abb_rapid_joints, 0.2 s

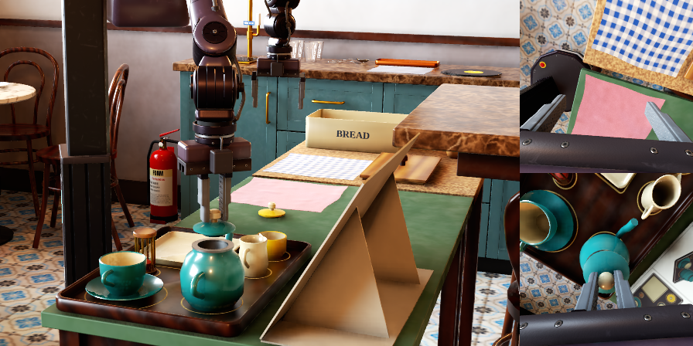R joints 25 104 -106 67 -11 37 -17, 56 -752 163, 0 1 -100, 99 12 0, 21. L joints 92 31 -115 109 -66 -6 55, 401 104 203, 0 0 -100, 93 -37 0, 110. Torso joints 899. Base. Camera -216 -2091 557, 24 94 -23, 97 -25 1
T_ROB_R: MoveAbsJ [24.6,104.5,-106.4,66.7,-10.7,36.6,-17.4], vmax, fine, tool0;
T_ROB_R: g_MoveTo 20.9;
T_ROB_L: MoveAbsJ [92.3,30.6,-115.2,108.9,-66.3,-5.6,55.2], vmax, fine, tool0;
T_ROB_L: g_MoveTo 110.0;
Set_torso [899.4];
Set_base [0.0,0.0,0.0];

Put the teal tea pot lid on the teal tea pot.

T_ROB_R: MoveAbsJ [25.7,101.4,-109.9,63.3,-7.5,37.0,-15.3], vmax, fine, tool0;
T_ROB_R: g_MoveTo 0.0;
T_ROB_L: MoveAbsJ [92.3,30.7,-115.3,108.9,-66.3,-5.6,55.2], vmax, fine, tool0;
Set_base [-0.1,0.1,0.0];
